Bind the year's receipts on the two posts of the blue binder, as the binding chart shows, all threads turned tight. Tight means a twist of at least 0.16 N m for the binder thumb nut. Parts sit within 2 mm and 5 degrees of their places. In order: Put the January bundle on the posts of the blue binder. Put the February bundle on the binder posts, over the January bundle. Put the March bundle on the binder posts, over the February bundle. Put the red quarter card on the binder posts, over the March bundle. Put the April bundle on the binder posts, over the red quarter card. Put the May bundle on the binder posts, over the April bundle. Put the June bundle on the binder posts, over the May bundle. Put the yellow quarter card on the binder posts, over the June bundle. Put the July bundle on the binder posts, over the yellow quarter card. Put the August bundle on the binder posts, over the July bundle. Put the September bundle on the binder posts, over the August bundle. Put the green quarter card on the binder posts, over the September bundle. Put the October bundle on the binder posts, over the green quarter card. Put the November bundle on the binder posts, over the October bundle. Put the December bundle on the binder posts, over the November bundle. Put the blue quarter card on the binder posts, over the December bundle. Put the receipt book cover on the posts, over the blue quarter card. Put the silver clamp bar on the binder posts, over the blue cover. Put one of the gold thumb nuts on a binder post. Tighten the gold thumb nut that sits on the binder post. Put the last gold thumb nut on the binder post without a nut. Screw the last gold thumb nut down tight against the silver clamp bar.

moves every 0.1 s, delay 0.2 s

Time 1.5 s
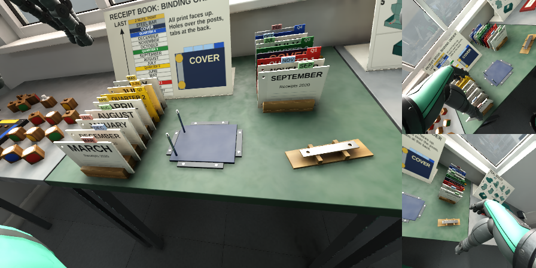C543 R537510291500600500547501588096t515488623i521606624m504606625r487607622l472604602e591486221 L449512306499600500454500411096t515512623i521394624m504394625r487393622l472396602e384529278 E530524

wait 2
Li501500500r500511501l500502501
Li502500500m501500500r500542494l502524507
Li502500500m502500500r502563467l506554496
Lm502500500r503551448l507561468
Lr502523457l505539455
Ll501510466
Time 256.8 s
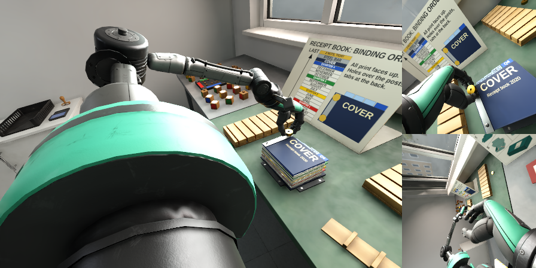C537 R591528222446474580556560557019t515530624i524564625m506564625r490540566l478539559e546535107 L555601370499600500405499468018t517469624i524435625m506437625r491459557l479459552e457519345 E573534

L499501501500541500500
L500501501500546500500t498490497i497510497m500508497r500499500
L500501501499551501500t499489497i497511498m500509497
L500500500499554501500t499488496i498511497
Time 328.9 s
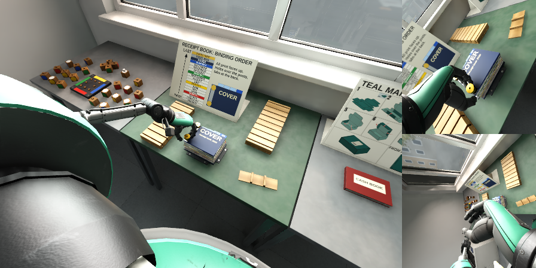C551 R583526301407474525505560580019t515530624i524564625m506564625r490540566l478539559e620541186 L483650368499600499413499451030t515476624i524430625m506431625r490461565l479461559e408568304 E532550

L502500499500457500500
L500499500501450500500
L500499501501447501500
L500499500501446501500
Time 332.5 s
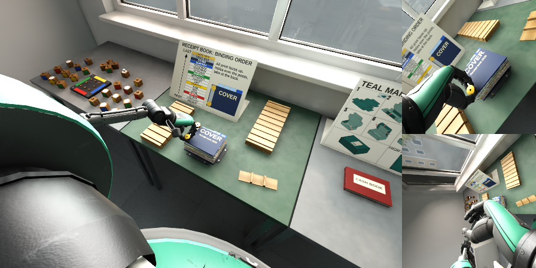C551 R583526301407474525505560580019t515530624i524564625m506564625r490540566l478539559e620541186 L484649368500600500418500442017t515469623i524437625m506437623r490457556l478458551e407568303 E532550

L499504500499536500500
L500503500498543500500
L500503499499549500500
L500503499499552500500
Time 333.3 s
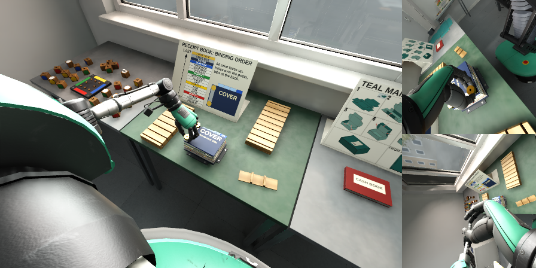C551 R583526301407474525505560580019t515530624i524564625m506564625r490540566l478539559e620541186 L484649368501600501415500553017t515469623i524437625m506437624r490457556l478458551e430573315 E532550

L499500499499513501500t501500500i500499500m500499500
Lt501501500i500498500m500498500
L498501499t501501500i500497500m500498500
Lt501501500i500497500m500498500
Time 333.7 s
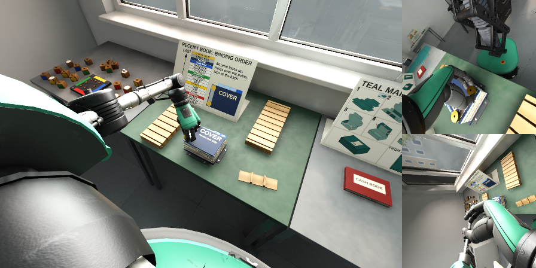C551 R583526301407474525505560580019t515530624i524564625m506564625r490540566l478539559e619541186 L484650367500600500448500586019t514470624i524436625m506436624r490457556l478458551e444572321 E532550

Lt500502500m500498500
L501500500500495500500m500498500
L501501500500477500500t500502500i500499500r500501501l500501501e475501493
L499502500501458500500t500503500i500498500r501503503l500500503
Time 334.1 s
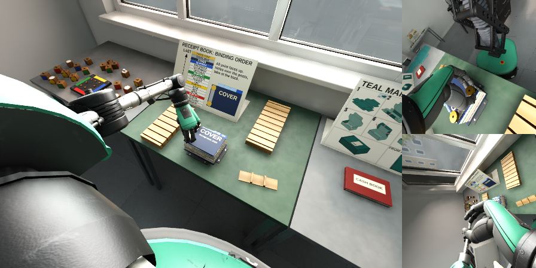C551 R583526301407474525505560580019t515530624i524564625m506564625r490540566l478539559e620541186 L484650367500600500448500585025t515472624i524433625m506433624r490457556l478458551e445572321 E532550

L498501499501449499500m500499501r500502506l500501504
L498500500501447498500r500501504l501502506
L499499500500447498500m500499501r500500503
L500499500500448499500r500500502l500500502
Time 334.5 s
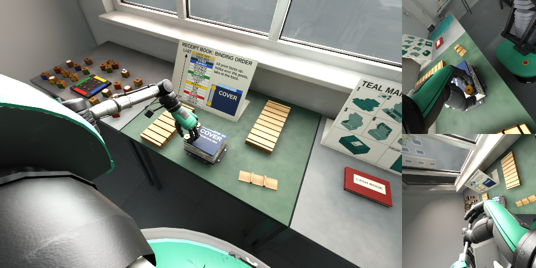C551 R583526301407474525505560580019t515530624i524564625m506564625r490540566l478539559e620541186 L484651367498600500413499550029t515475624i524431625m506432624r490460559l478459554e429573315 E532550

L500499501501454499500t500501501r500500502l500500502
L499499501502461499500r500500502
L498499502501465499500m500504499r500500502
L497499503501466499500m499506498r500500502
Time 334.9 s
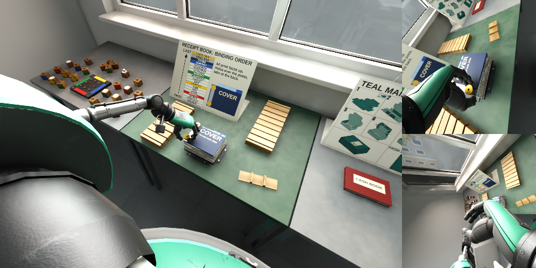C551 R583526301407474525505560580019t515530624i524564625m506564625r490540566l478539559e620541186 L484650367499600499404499473033t515476624i524431625m507426627r490460563l478460559e412569307 E532550

L496500504501467500500m498508498
L496500504501467501500m497509497
L496501503501461501500m497510497
L496501503501454501500m497510497
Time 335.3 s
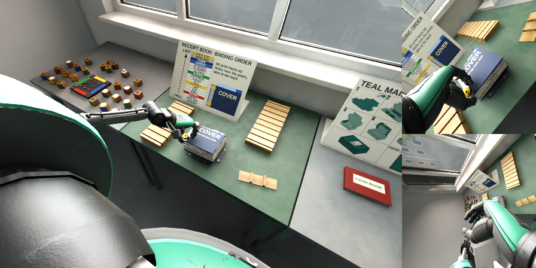C551 R583526301407474525505560580019t515530624i524564625m506564625r490540566l478539559e619541186 L484650367501600499427500432034t514476625i524431625m509425626r490460565l478460559e407567304 E532550

L495501503501449501500i500499501m497511497
L493501504500446502500i500497502
L497501502500446501500i500498501m498504499
L500499501501447501500m499498501
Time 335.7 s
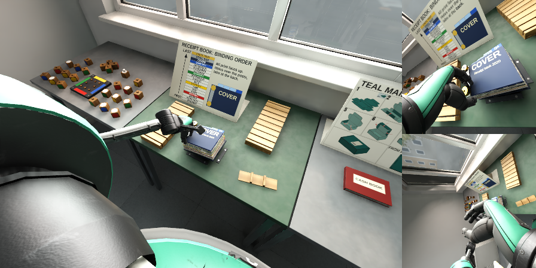C551 R583526301407474525505560580019t515530624i524564625m506564625r490540566l478539559e619541186 L484650367502600500484500401030t515476625i524431625m507432624r490460565l478460559e411579295 E532550

L502498500501447502500m500495502
L503497499500447502500
L503497499500447501500m501497501e559512508
L501498500500447501500r500500501
